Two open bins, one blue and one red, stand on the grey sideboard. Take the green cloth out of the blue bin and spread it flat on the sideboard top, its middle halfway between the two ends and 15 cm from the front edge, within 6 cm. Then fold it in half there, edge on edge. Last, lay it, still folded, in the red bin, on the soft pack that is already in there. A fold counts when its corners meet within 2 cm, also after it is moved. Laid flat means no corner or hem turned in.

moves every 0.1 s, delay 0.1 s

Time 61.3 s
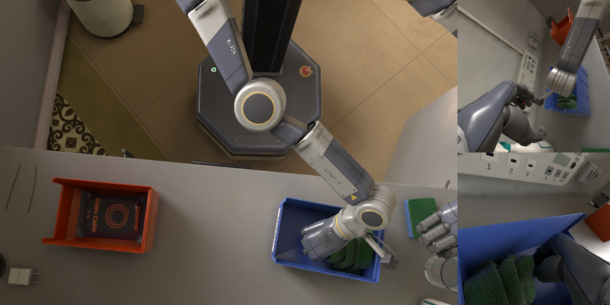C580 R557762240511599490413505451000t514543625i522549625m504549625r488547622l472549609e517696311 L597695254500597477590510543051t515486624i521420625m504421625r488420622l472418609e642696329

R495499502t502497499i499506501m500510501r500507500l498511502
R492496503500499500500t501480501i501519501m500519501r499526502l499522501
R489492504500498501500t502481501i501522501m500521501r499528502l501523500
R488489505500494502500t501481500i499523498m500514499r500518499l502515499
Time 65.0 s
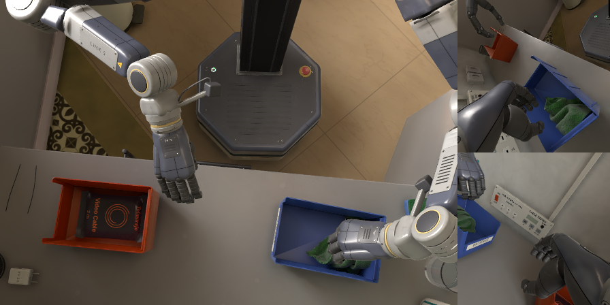C580 R482720278521593469512466407050t515514624i521579625m504579625r488580622l473582609e408696362 L566726243515593466593475473029t515475625i521431625m504431625r488431622l472429609e623696310

R470497515499495496500e497464551 L491532497
R480498509499497497500e500470529 L494529498
R489498505 L496523498
R496499503 L497516499
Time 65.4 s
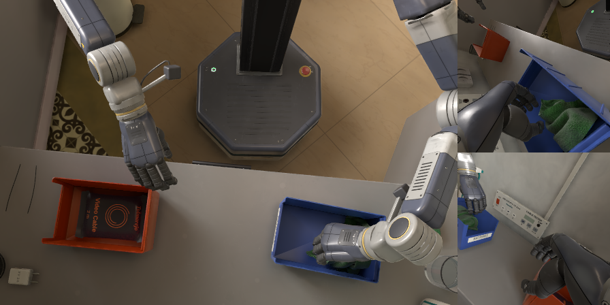C580 R471719284528591468516463408050t515514624i521579625m504579625r488580622l473582609e406682386 L562740242516593465592473471029t515475625i521431625m504431625r488431622l472429609e619701310

L498510500
hold
L500500501
hold
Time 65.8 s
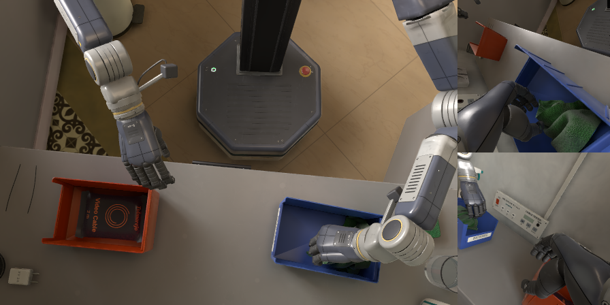C580 R470719284528591469516463408050t515514624i521579625m504579625r488580622l473582609e406680388 L561743241515593465592474471029t515475625i521431625m504431625r488431622l472429609e618703310

hold
hold
hold
R502500501 L502499501
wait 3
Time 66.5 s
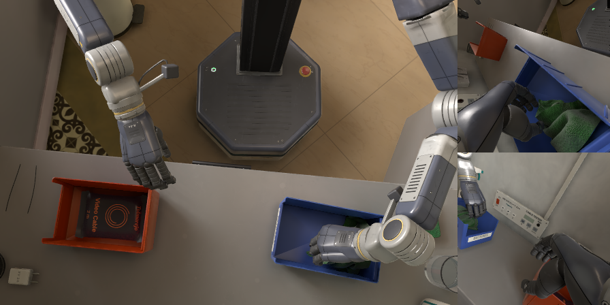C580 R471719284528591469516463408050t515514624i521579625m504579625r488580622l473582609e406681388 L562743241515593465592474471029t515475625i521431625m504431625r488431622l472429609e618703310

L501503501
L501507501
L501512501
L500516501
L500517500
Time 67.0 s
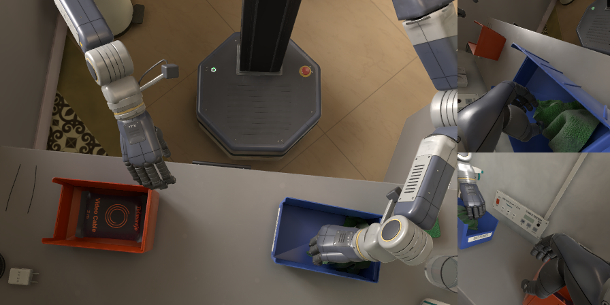C580 R471719284528591469516463408050t515514624i521579625m504579625r488580622l473582609e406681388 L562746241515593465592474471029t515475625i521431625m504431625r488431622l472429609e617705311

L501516500t500495500i500503500m500504500r500504500l500504500
L501512501t500494500i500504500m500505500r500505500l500505500
L501507501t500494500i500504500m500505500r500505500l500505500
L502503501t500495500i500504500m500505500r500505500l500505500
